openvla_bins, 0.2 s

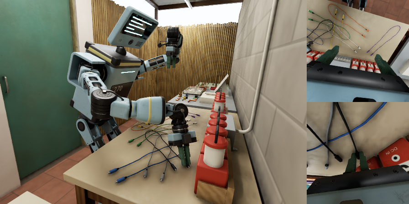R 133 247 659, 14 98 -15, 92 -6 40, 11. L 120 -239 1070, -3 97 24, 39 -21 90, 110. Base. Camera 413, 3 -97 -25

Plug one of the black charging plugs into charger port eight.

128 128 128 128 128 128 0 128 128 128 128 128 128 255 128 128 128
